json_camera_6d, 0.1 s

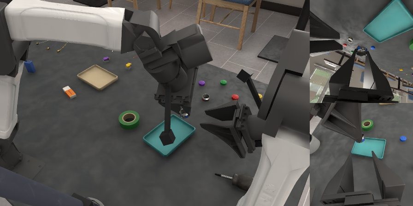R 126 37 632, -81 16 57, 37 -61 70, 45. L 70 20 642, 39 31 87, -90 -7 43, 23. Camera 580, -4 -74 -67
{"right": {"position": [0.126, 0.037, 0.632], "rotation": [-0.461, -0.772, -0.437, 0.365, -0.614, 0.699], "gripper": 0.045}, "left": {"position": [0.070, 0.020, 0.642], "rotation": [-0.198, 0.947, -0.251, -0.900, -0.074, 0.429], "gripper": 0.023}}

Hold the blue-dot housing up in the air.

{"right": {"position": [0.116, 0.034, 0.636], "rotation": [-0.463, -0.772, -0.435, 0.366, -0.614, 0.699], "gripper": 0.045}, "left": {"position": [0.070, 0.021, 0.642], "rotation": [-0.194, 0.947, -0.254, -0.900, -0.069, 0.430], "gripper": 0.018}}
